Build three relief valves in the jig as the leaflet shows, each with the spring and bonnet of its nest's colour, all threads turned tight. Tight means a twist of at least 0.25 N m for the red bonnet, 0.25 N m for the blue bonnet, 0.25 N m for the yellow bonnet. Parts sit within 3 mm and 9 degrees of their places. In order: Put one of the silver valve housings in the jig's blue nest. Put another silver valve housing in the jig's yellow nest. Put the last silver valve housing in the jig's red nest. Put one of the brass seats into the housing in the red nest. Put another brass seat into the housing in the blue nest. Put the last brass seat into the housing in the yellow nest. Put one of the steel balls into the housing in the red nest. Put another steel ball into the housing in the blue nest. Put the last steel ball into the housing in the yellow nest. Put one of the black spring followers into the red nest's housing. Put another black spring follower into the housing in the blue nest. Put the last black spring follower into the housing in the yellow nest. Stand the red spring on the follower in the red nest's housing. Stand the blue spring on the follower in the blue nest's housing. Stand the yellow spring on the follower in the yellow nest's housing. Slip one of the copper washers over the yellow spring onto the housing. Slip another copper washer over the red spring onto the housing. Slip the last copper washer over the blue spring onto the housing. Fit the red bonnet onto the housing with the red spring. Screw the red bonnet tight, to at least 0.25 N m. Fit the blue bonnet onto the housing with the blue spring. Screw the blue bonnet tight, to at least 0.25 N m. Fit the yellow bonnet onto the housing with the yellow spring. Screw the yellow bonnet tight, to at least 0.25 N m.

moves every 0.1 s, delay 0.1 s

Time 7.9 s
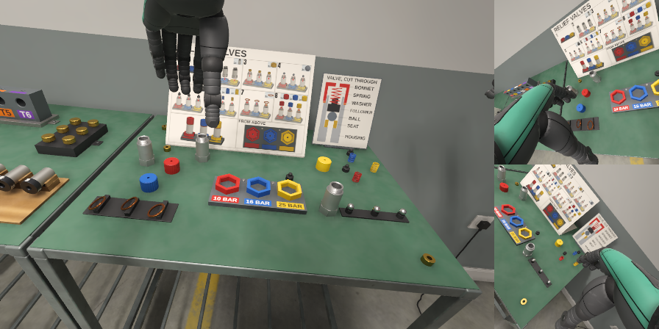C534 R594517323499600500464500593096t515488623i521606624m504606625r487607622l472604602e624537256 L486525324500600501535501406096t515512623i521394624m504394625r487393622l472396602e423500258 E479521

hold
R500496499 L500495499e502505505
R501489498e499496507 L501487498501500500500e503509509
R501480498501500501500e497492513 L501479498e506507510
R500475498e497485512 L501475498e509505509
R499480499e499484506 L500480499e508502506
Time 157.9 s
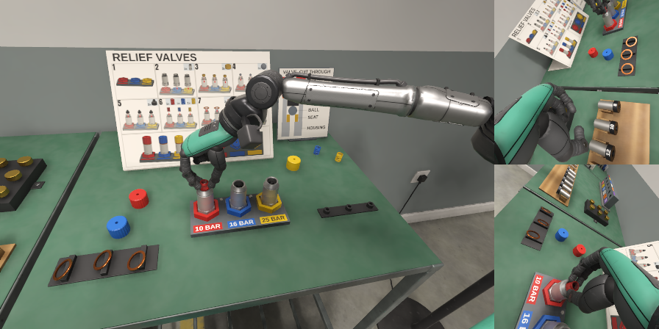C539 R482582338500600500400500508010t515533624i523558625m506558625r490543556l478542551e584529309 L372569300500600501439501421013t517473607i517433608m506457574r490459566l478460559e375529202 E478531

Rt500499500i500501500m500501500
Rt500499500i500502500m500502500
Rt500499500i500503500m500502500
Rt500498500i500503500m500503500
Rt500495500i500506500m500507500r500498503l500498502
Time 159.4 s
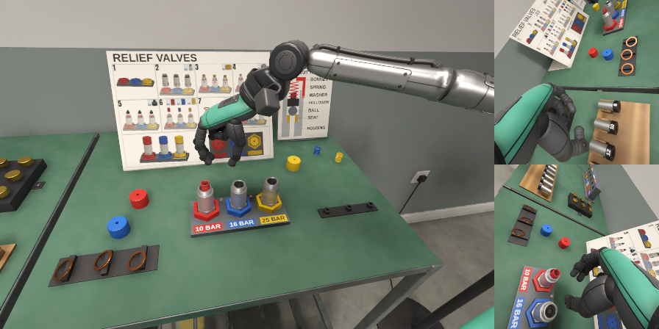C539 R491571345499600500403499523030t515524624i523570625m507569626r490540565l478539559e590525306 L372569300500600501439501421013t517473607i517433608m506457574r490459566l478460559e375529202 E478531

R540502533500509500500
R540507532500510500500
R539509532500510499500e512504491
R539510532500509499500e509503493
R538512531500509500500e507503494
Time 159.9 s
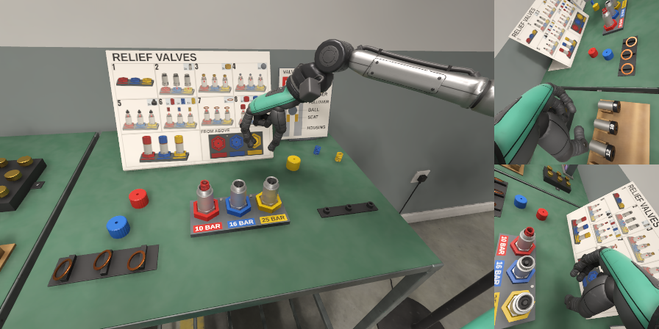C539 R513573363499600500408499540030t515524624i523570625m507569626r490540566l479539559e598528300 L372568300500600501439501421013t517473607i517433608m506457574r490459566l478460559e375529202 E478531

R538514531500509500500
R538514531501509500500
R539518531500510499500
R538517531500510500500
R537517531501509500500
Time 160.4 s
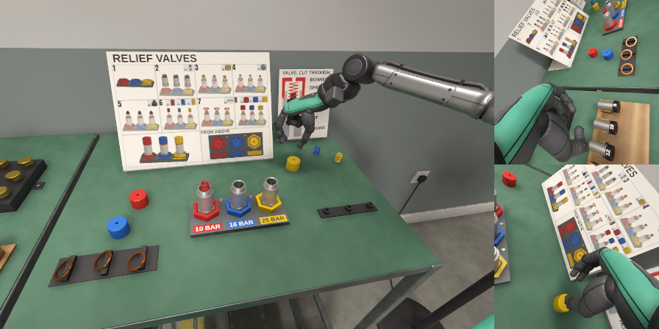C539 R535582380499600499417500555030t515524624i523570625m507569626r490540566l479539559e600531299 L372569300500600501439501421013t517473607i517433608m506457574r490459566l478460559e375530202 E478531

R537517530501509500500
R535518529500509499500
R533517527500510499500e491503508
R529515524501510500500e492503508
R524512520501509500500e493502505
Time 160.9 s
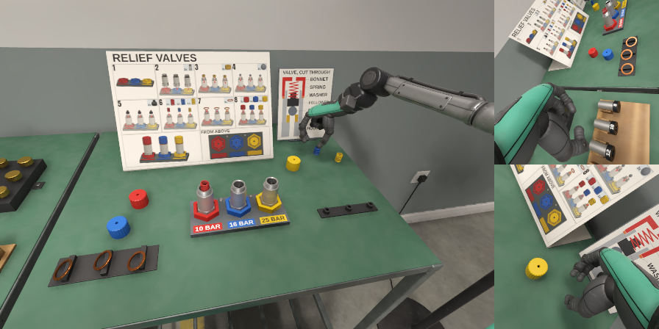C539 R554592396499600499428500569030t515524624i523570625m507569626r490540566l479539559e597534301 L372569300500600501439501421013t517473607i517433608m506457574r490459566l478460559e375529202 E478531

R518511515501509500500
R510505508
R503502502500502499500
R500499500
hold
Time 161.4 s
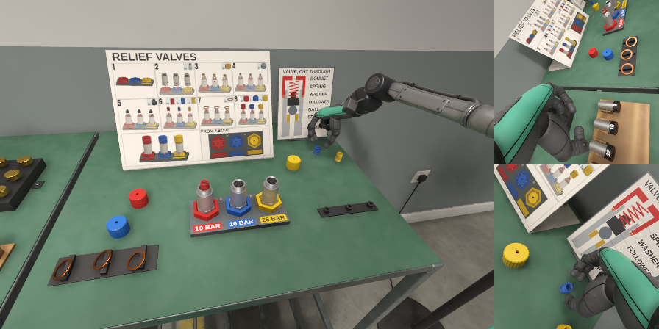C539 R561595401500600500435500576030t515524624i523570625m507569626r490540566l479539559e594535303 L372568300500600501439501421013t517473607i517433608m506457574r490459566l478460559e375529202 E478531

hold
hold
R500503500
R500506500500499501500
R500509500
R500511500
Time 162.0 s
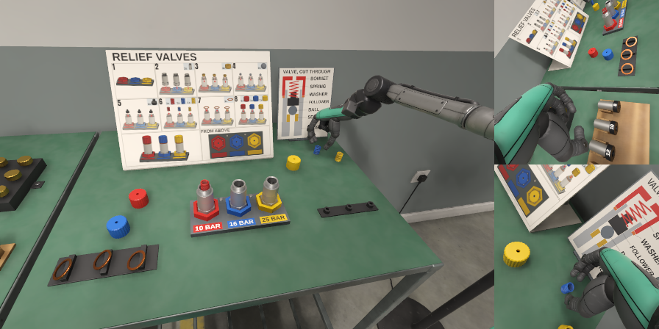C539 R561597401499600500435499576030t515524624i523570625m507569626r490540566l479539559e594536304 L372568300500600501439501421013t517473607i517433608m506457574r490459566l478460559e375529202 E478531

R500509500
R499505500
hold
R500500499
hold
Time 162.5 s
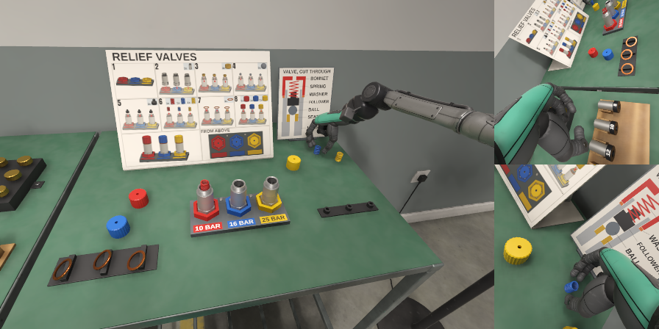C539 R561600401499600500435499576030t515524624i523570625m507569626r490540566l479539559e594537304 L372568300500600501439501421013t517473607i517433608m506457574r490459566l478460559e375529202 E478531

hold
R500500500t500503500i500497500m500496500
Rt500505500i500495500m500494500
Rt500505500m500494499
R500500500t500505500i500495500m500494499
Rt500504500i500495500m500494500
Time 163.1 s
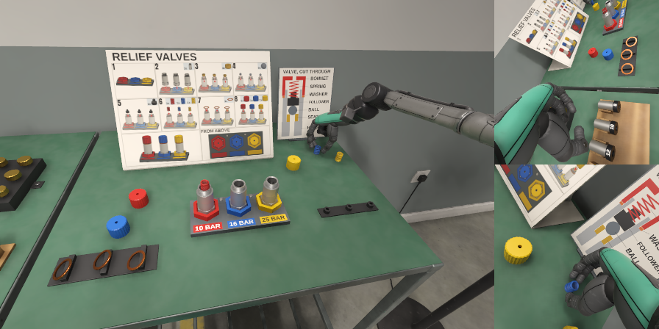C539 R561600401499600500435499576021t515528624i523566625m507564626r490540566l479539559e594537304 L372568300500600501439501421013t517473607i517433608m506457574r490459566l478460559e375529202 E478531

Rt500504500i500495500
Rt500505500i500495500
Rt500500499i500495500m500500499
Rt500499500i500494500
Rt500506498i500499499m500496498
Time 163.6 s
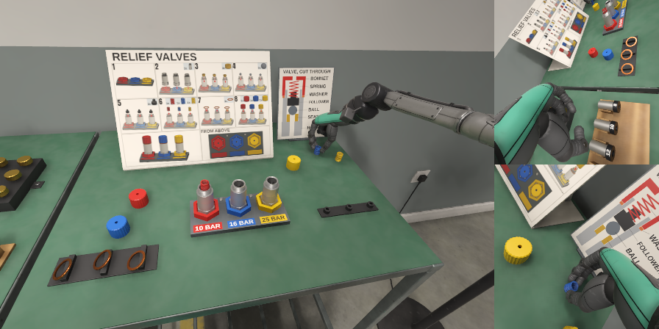C539 R561600401499600500435499576013t515532625i524559626m507560626r490540566l479539559e594537304 L372568300500600501439501421013t517473607i517433608m506457574r490459566l478460559e375529202 E478531

Rt501512497i499499498m499494498r500500497l500500498
Rt501510498i500500499m499496499
R499498498t501510498i499497499m500495499r500500497l500500497
R492491492t501508498r500500497
R485483485m500494498r500500497l501501498
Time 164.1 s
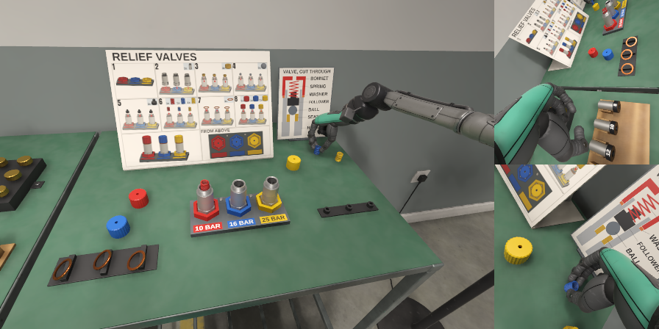C539 R560600401499600500435499576010t515534624i524559625m506559626r490540563l479539557e594537304 L372568300500600501439501421013t517473607i517433608m506457574r490459566l478460559e375529202 E478531

R477479476t500508498r500500497l501501498
R471479470t500509497m499494497r500500497l500501498
R467481467t500510497i499495499m500493497l500500498
R465483465t500512496i499495498r500501497l500500498
R464484464m500493497l500501498
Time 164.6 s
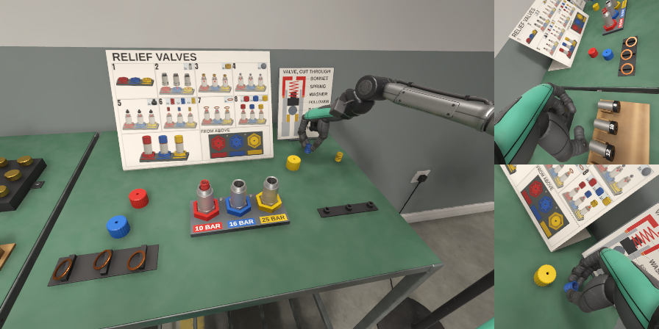C539 R547591388499600501435499576010t515534624i523559625m506559626r490540559l479541553e602533297 L372568300500600501439501421013t517473607i517433608m506457574r490459566l478460559e375529202 E478531

R464484464500500500500e506492494
R464485464r499501499l500501499
R464486464
R464487463
R463487463r500502499
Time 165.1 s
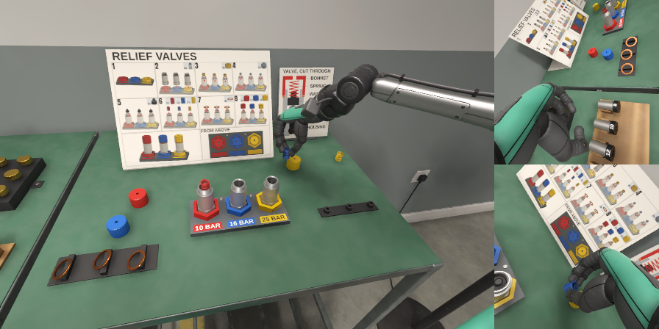C539 R527582368499600501435499576009t515534624i523558625m506559626r490542556l478542551e605530293 L372568300500600501439501421013t517473607i517433608m506457574r490459566l478460559e375529202 E478531

R463488464
R464490464
R467492467
R470494471e488490511
R475499476
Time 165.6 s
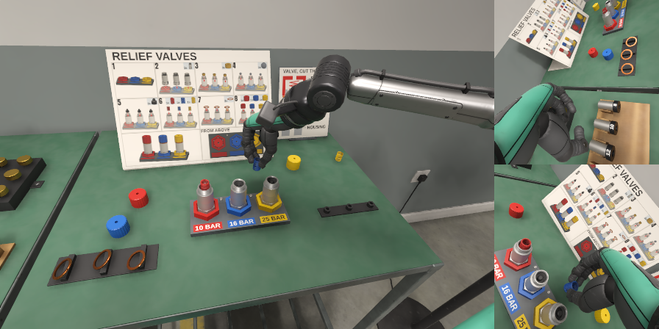C539 R507576349499600501435499576009t515534624i523558625m506559626r490543556l478542551e602528297 L372568300500600501439501421013t517473607i517433608m506457574r490459566l478460559e375529202 E478531

R481502481
R490502489
hold
Rt500511497m499492496
hold
